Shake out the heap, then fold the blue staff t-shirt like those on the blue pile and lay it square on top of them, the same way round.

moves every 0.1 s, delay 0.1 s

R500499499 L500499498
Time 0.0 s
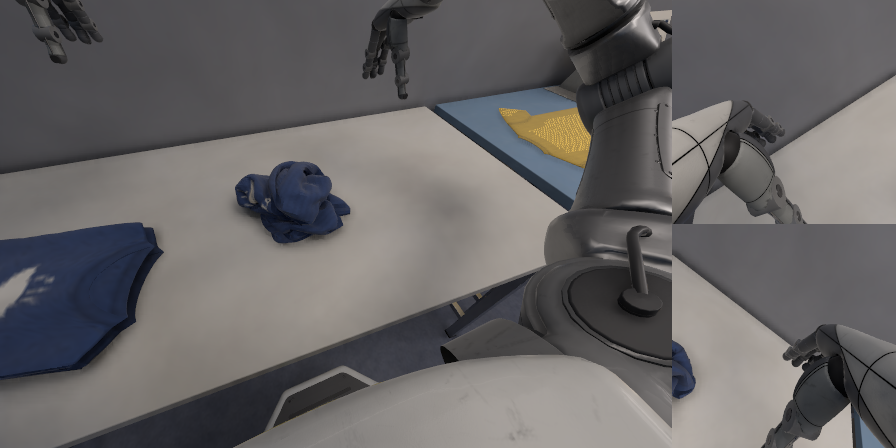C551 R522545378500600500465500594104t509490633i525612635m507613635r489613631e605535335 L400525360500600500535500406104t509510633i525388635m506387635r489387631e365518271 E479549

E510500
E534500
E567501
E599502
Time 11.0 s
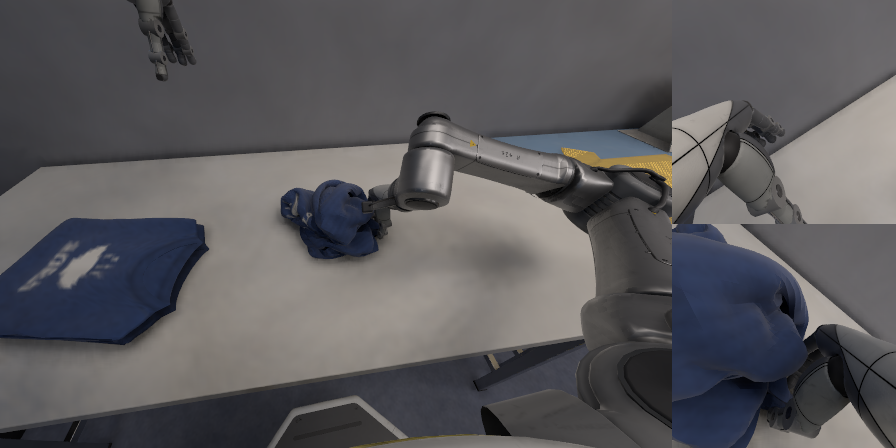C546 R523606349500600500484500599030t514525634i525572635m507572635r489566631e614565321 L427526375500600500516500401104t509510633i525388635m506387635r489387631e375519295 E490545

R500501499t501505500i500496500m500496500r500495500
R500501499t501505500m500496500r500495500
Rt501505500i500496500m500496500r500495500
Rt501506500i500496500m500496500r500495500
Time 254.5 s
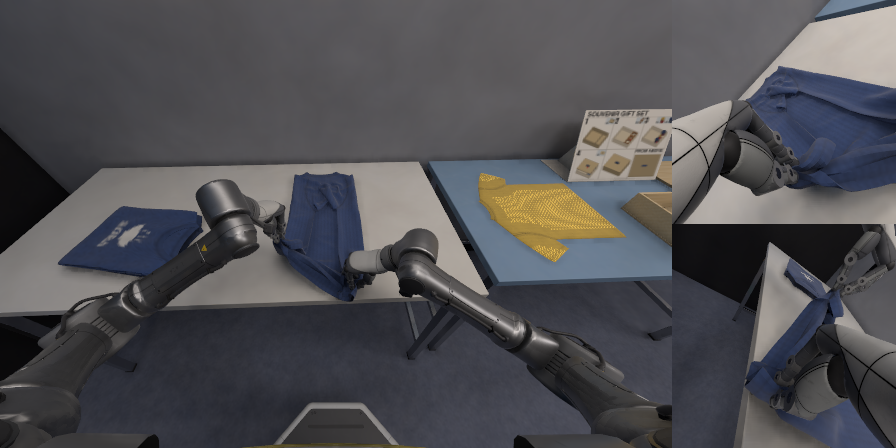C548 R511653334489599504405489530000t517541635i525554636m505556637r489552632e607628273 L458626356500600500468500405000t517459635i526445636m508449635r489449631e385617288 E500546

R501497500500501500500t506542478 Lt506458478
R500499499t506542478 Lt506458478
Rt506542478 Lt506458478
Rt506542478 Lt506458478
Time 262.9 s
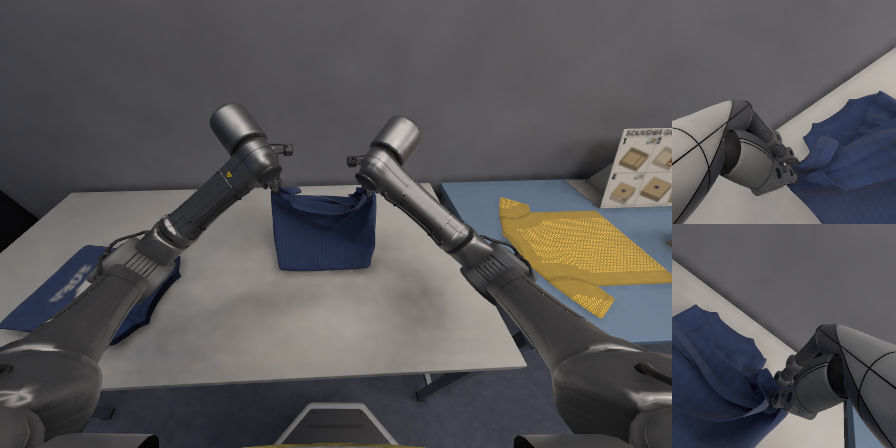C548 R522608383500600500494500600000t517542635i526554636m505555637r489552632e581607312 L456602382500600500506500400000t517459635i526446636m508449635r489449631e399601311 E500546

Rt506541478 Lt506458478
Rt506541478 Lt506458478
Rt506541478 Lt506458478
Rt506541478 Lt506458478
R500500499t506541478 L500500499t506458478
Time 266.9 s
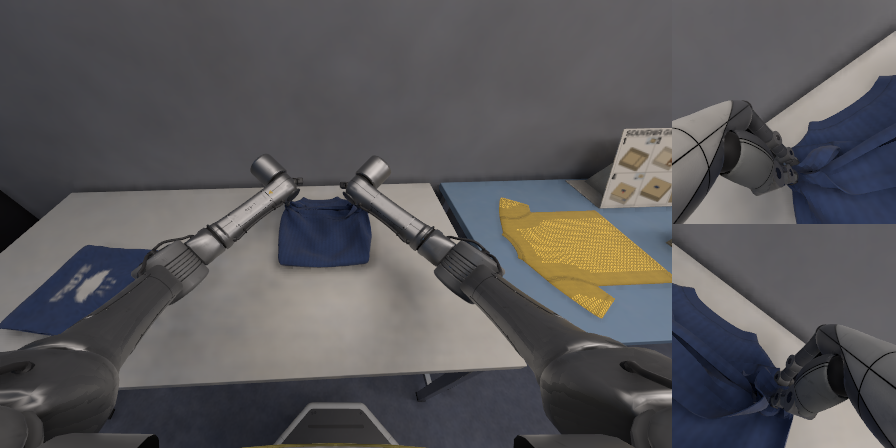C548 R520648415500600500495500600000t517542635i526554636m505555637r489552632e567609314 L453648419500600500506500400000t517459635i526445636m508449635r489449631e414606314 E500546

R489500499501502500500t506541478 L506501500501500500500t506458478e507499503
R490501500501503500500t506541478 L506501500t506458478
R491503500t506541478 L505502500t506458478
R495507501t506541478 L503506500t506458478
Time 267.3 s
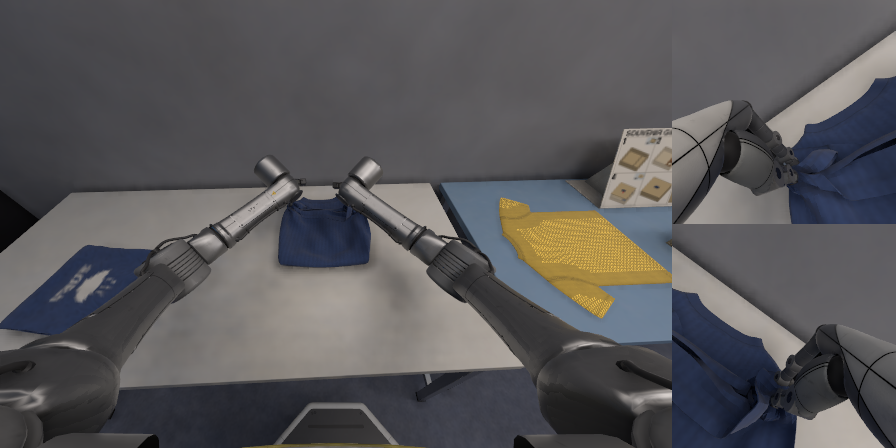C548 R515648416500600500499500600000t517542635i526554636m505555637r489552632e562608315 L455649419500600500506500400000t517459635i526445636m508449635r489449631e415606315 E500546

R498510502t506541478 L501510501t506458478
R499512503t506541478 L501513501t506458478
R499510502t506541478 L501510501t506458478
Rt506541478 Lt506458478
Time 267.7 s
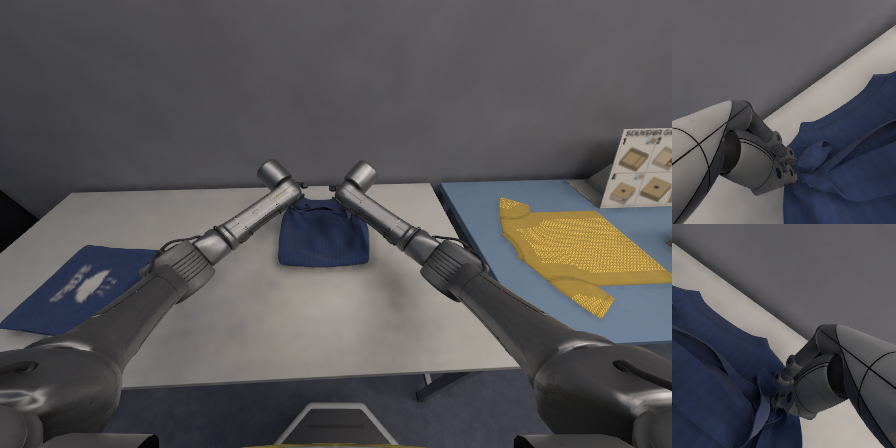C548 R513652417500600500499500600000t517542635i526554636m505555637r489552632e559608315 L456652420500600500506500400000t517459635i526445636m508449635r489449631e417607315 E500546

Rt506541478 Lt506458478
Rt506541478 Lt506458478
Rt506541478 Lt506458478
Rt506541478 Lt506458478
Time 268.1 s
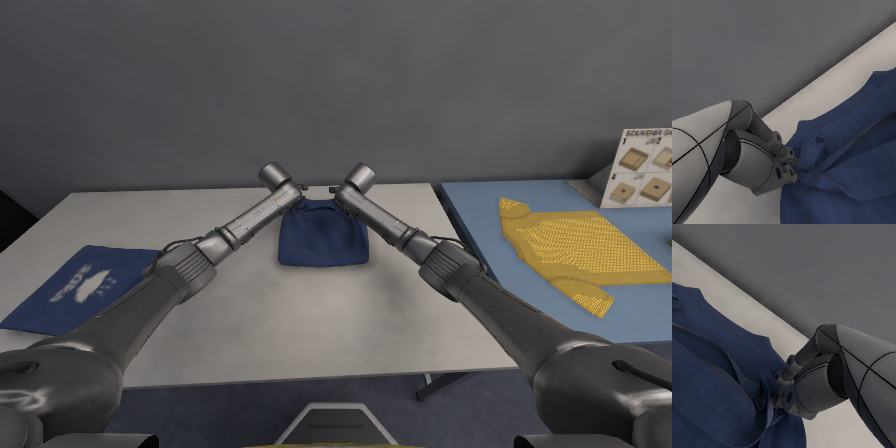C548 R513654417500600500499500600000t517542635i526554636m505555637r489552632e559609315 L456654420500600501506500400000t517459635i526445636m508449635r489449631e418608314 E500546

Rt506541478 Lt506458478
Rt506541478 Lt506458478
Rt505540479i493477489 Lt506459479i493524488
Rt503528487i496488494m501494495r500507500 Lt503471486i496513494m498501497r500493501
Rt499502497i500510501m501513500r500519502 Lt499498497i499493499m500487500r500485501
Rt497483499i501520501m501521499r500521500 Lt497518499i501479499m500476501r500475501
Rt496478500i500523499r500521500 Lt496522500i500479500m500479501r500482500
Rt496478501i499519499m500515499r500511498 L501499499t496522500i499481499m499481500r500490499
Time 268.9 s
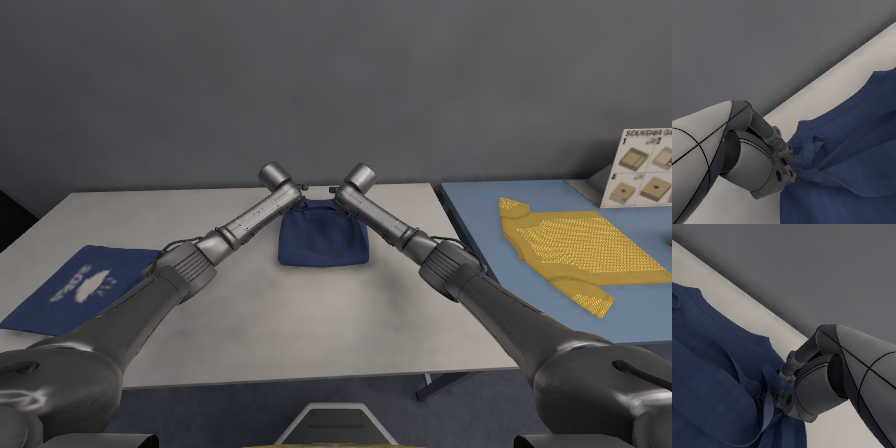C548 R513654417500600500500500600006t517542633i526562636m507565636r489567633e559609315 L456654420500600500506500400005t517459633i525438635m507438634r489435632e418608314 E500546

Rt499491500i499508499m500507499r500506499 Lt499508500i499492500m499492500r500494499
Rt500498500 Lt500501500i500498499
Rt500501500r500501500 Li500501500
Lm500501500
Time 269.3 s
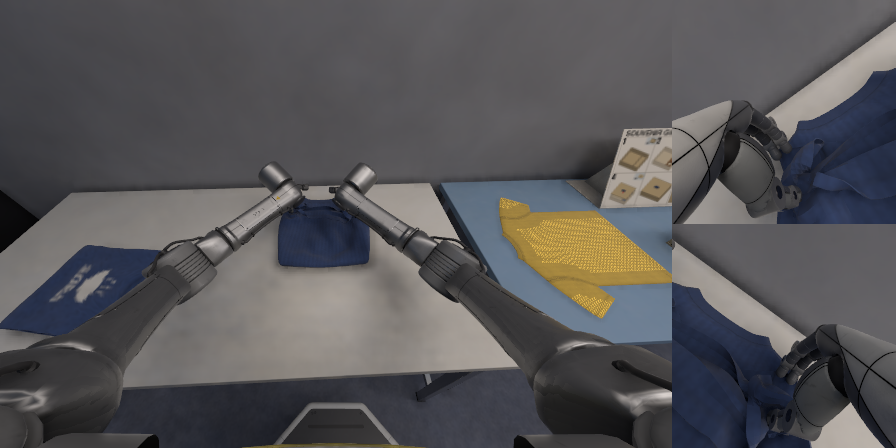C548 R513654417500600500499500600042t514522634i525580635m507579635r489579631e559609315 L456654420500600501506500400042t514479634i525420635m506421635r489423631e418608314 E500546

Rm500499500
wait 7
R501492499500498500500 L500491499
R502484500500496500500 L499484499500501500500
R503480500500495500500e508489507 L498479499500503500500
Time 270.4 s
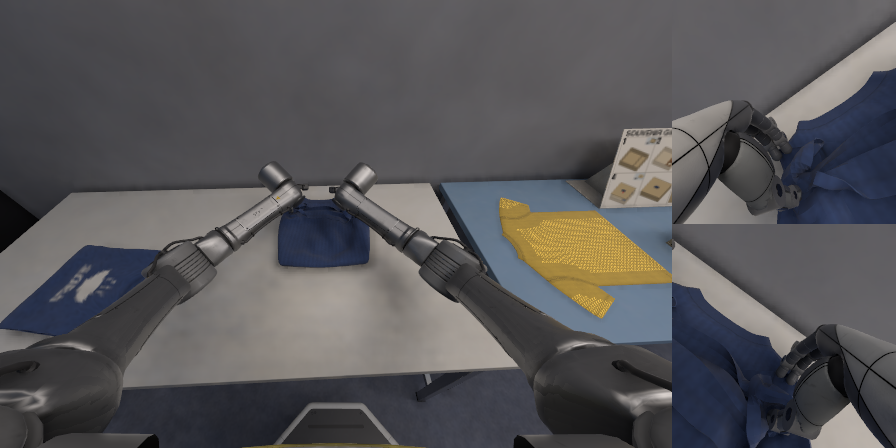C548 R513653417500600500499500600040t514523634i525579635m507579635r489579631e559608315 L456653420500600500506500400040t514477634i525421635m506421635r489421631e417607314 E500546

R503480499500495501500 L498480499
R503480500499495501500 L499480500500502500500
R502482500499496500500 L499482499499502501500
R501488500 L499488499
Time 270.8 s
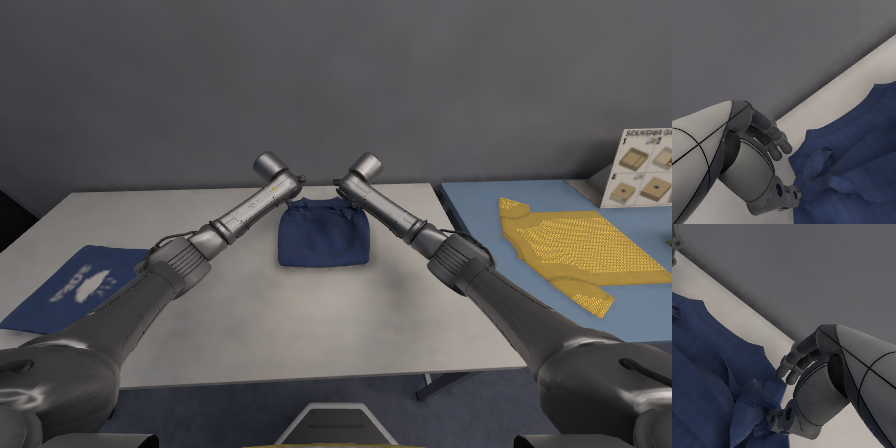C548 R514645418500600500491500600040t514523634i525579635m507579635r489579631e563605317 L455645421500600501503501400040t514478634i525421635m506421635r489421631e415604316 E500546

R501495499500499500500 L500495499500501500500
hold
hold
R501496486502501500500 L501495485502499500500
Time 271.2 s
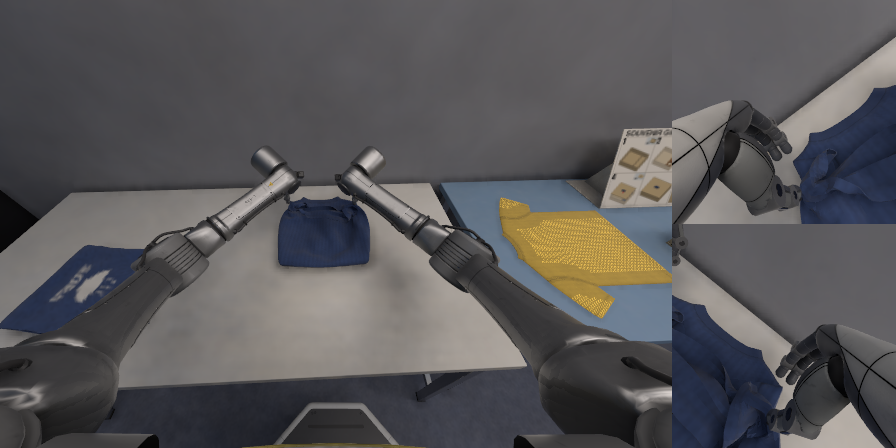C548 R514642418500600500489500599040t514523634i525579635m507579635r489579631e564604318 L455642421500600500501500400040t514478634i525421635m506421635r489421631e414603316 E500546

R502493474504502500500 L503492471503498500500
R502491468504502501500 L503491464504498500500e482516482
R502490468504502501500 L504491465504498500500e484513484
R502492469503503500500 L503492466503498500500
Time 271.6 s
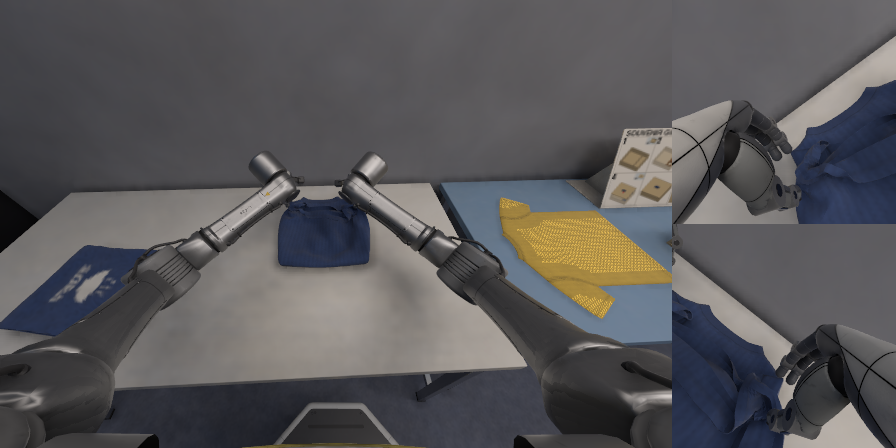C548 R515640410499600504491496600040t514523634i525579635m507579635r489579631e570610313 L456640412500600505503505400040t514478634i525421635m506421635r489421631e408608311 E500546

R501494469503502500500 L504493466503498500500
R501497465504501500500 L504496462504498500500
R502501460505501500500 L505500458505499501500
R503503458506500500500e516521474 L505503456506500501500
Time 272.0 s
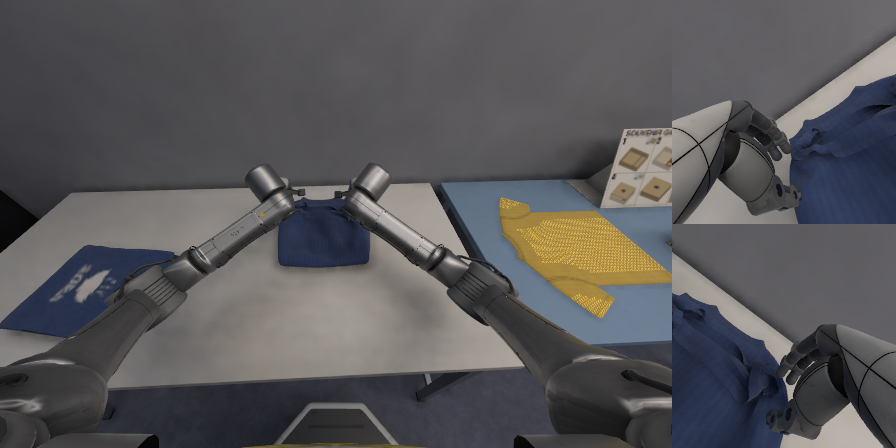C548 R515637397499599511494489599040t514523634i525579635m507579635r489579631e575618305 L457637397500599511506511401040t514478634i525421635m506421635r489421631e402615302 E500546

R502503457506500501500e516520473 L506504456506500501500
R502503458506500500500e514519472 L506504456505500500500
R502504458506500500500e512519472 L505503457505500500500
R501504458506500500500e511518471 L505503457506500501500
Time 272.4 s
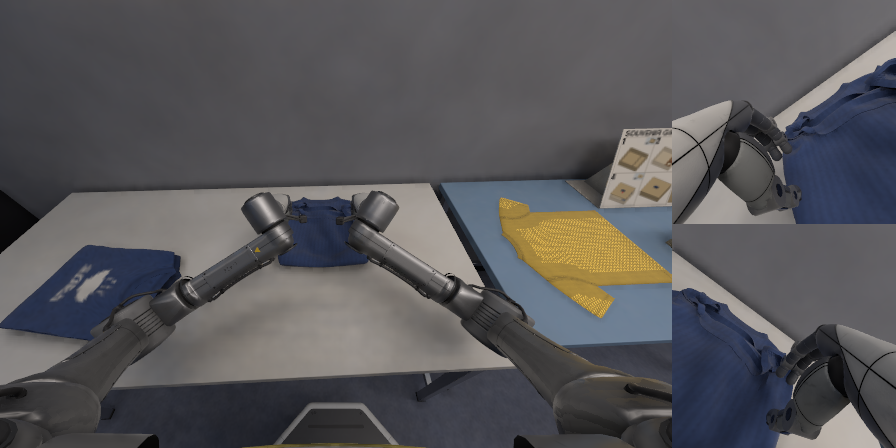C548 R516639381499598520495479598040t514523634i525579635m507579635r489579631e582627293 L459638380499598520506520402040t514478634i525421635m506421635r489421631e398624290 E500546

R502504459505500501500 L505504458506500501500
R502508465504500500500 L504509464504500500500
R501514472503500500500 L503514472502500500500e495509477
R500517476 L503517476502500501500e496507480
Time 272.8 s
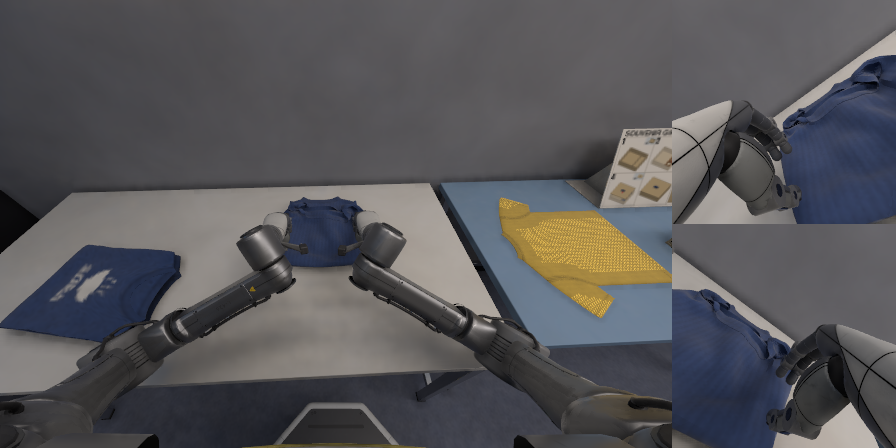C547 R517641365498596529495471596040t514523634i525579635m507579635r489579631e586634281 L460640364498596529506529404040t514478634i525421635m506421635r489421631e395631278 E500546

R500515479501500500500 L503516478
R501509486501500500500 L502509485501501500500
L501502494
hold
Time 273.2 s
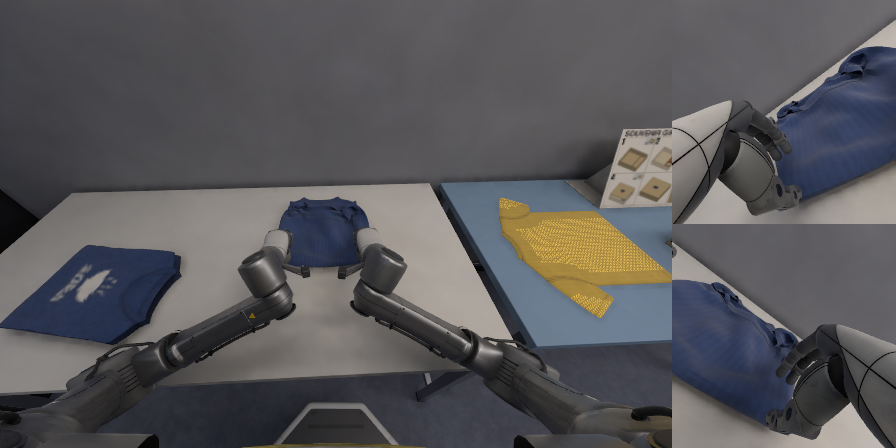C547 R517647357498595531495469595040t514523634i525579635m507579635r489579631e588638272 L461646356498595531505531405040t514478634i525421635m506421635r489421631e393634270 E500546

hold
R500499499
R500499498
hold
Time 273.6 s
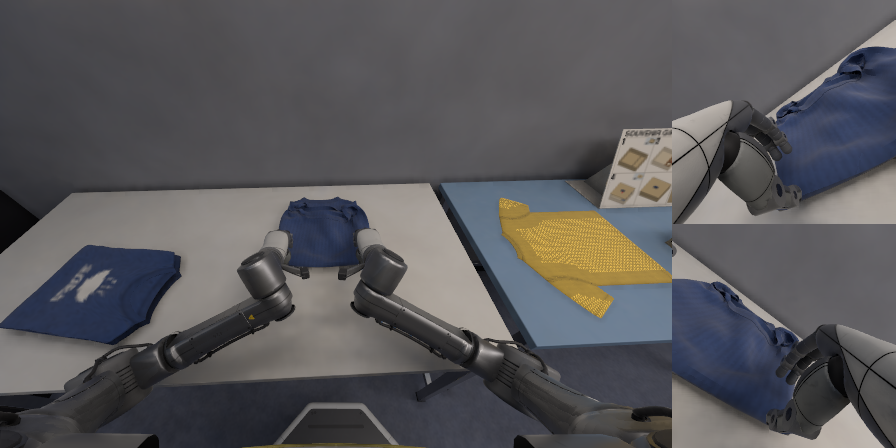C548 R517647357498595531495469595040t514523634i525579635m507579635r489579631e588638272 L461647356498595531505531405040t514478634i525421635m506421635r489421631e393633270 E500546

hold
hold
R501506498 L500507498
R501513496 L500514497
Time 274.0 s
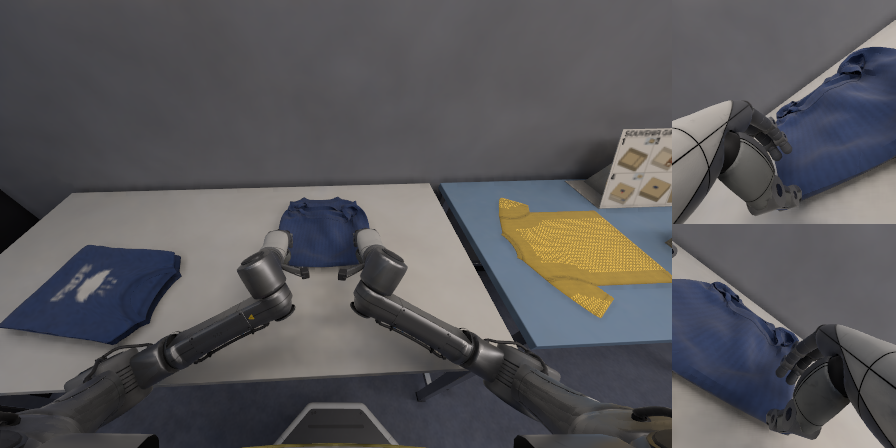C547 R517647357498595531495469595040t514523634i525579635m507579635r489579631e588638272 L461647356498595531505531405040t514478634i525421635m506421635r489421631e393634270 E500546

R501516496 L500517496
R500515497 L499515496
R500512498e503501497 L500512497
R500508499 L500508499
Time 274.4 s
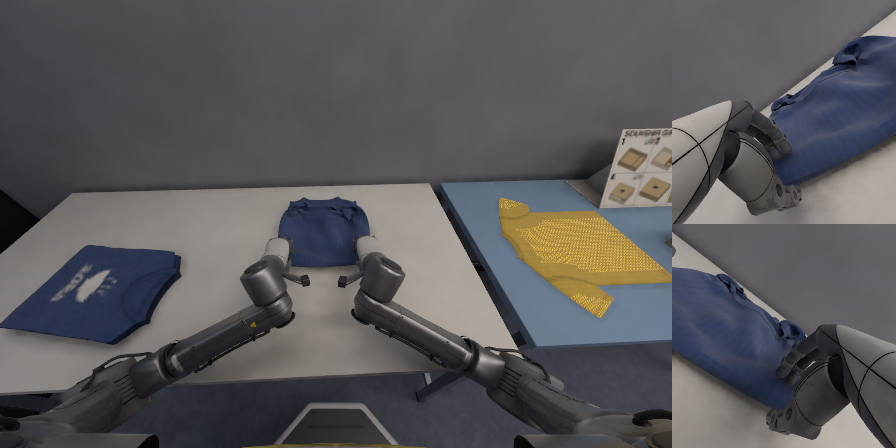C547 R517653356498595531495469595040t514523634i525579635m507579635r489579631e588640268 L461653355498595531505531405040t514478634i525421635m506421635r489421631e393635266 E500546

R501506500 L500506500
R501506500 L500506500
R500506500 L500506500
R500505500 L501505500
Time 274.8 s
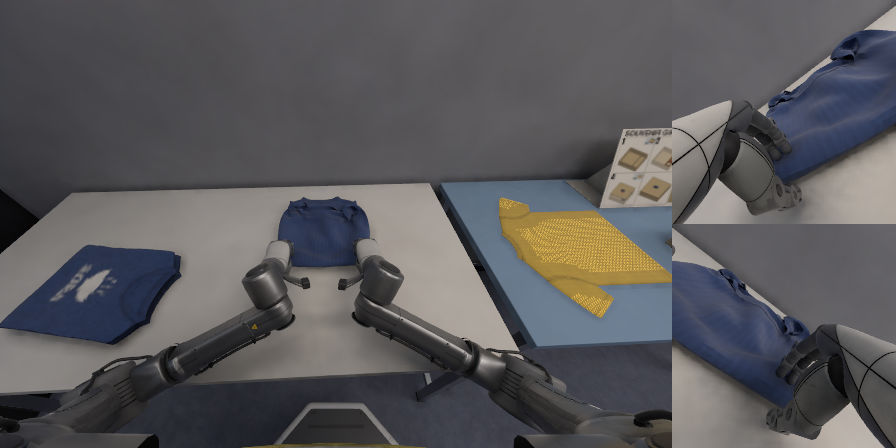C547 R517657356498595531495469595040t514523634i525579635m507579635r489579631e589640268 L461657355498595531505531405040t514478634i525421635m506421635r489421631e393636265 E500546

R500503500 L500503499
L500501499
Le499498503
hold
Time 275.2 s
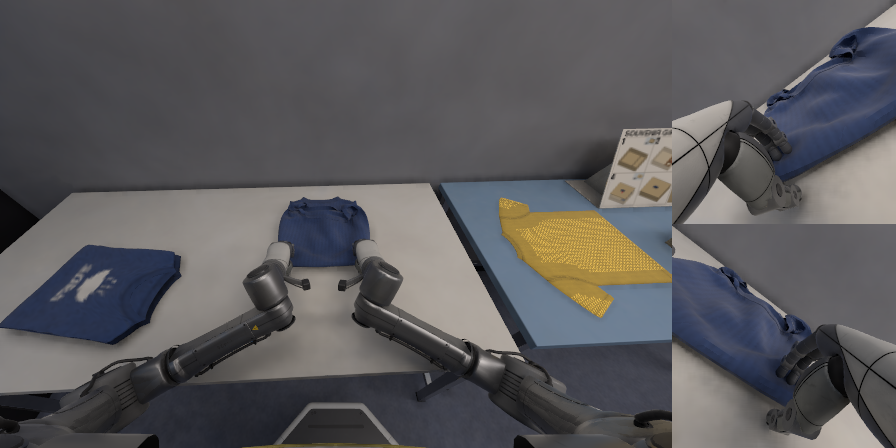C547 R517658356498595531495469595040t514523634i525579635m507579635r489579631e589640267 L461658355498595531505531405040t514477634i525421635m506421635r489421631e393636264 E500546

hold
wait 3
R500499500
hold
hold
